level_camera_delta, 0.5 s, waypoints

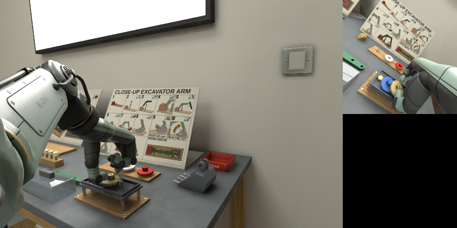R -149 219 484, 3 100 6, 52 -7 85, 14, tips 22 33 129, 23 79 131, 8 53 89, -13 48 80. Base. Camera 280, 0 14 99, 100 3 0

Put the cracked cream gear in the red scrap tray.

R500506500500500500491t500505500i501490500m500500500r500500499 B500500500
